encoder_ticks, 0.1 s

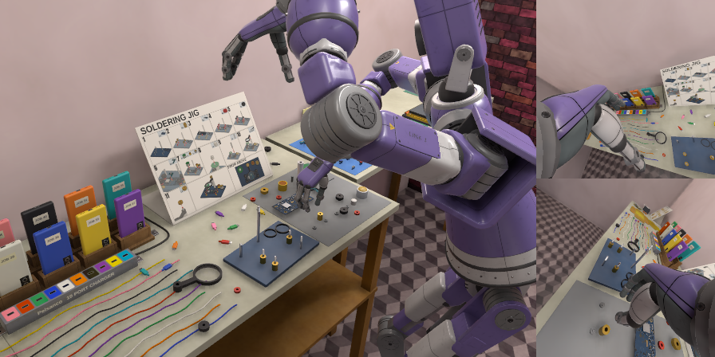R joints 93 71 -108 131 38 -36 35, 358 -160 68, 0 -1 -100, 69 73 0, 28, tips 15 25 124, 24 68 125, 6 69 125, -10 41 66. L joints 137 34 -63 98 -97 111 -119, 464 111 541, 0 0 -100, -100 0 0, 96, tips 15 12 123, 21 -106 124, 4 -106 125, -13 -107 122. Torso joints 466. Base. Camera 281 1041 877, 14 -84 -52, -98 -19 3
3105,2853,821,3543,2483,1643,2445,28,15,25,124,24,68,125,6,69,125,-10,41,66,3610,2439,1326,3166,945,3308,688,96,15,12,123,21,-106,124,4,-106,125,-13,-107,122,466,0,0,2048

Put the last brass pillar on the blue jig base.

3140,2904,758,3517,2604,1732,2235,28,15,25,124,24,68,125,6,69,125,-10,41,66,3610,2439,1326,3166,945,3308,688,96,15,12,123,21,-106,124,4,-106,125,-13,-107,122,466,0,0,2048
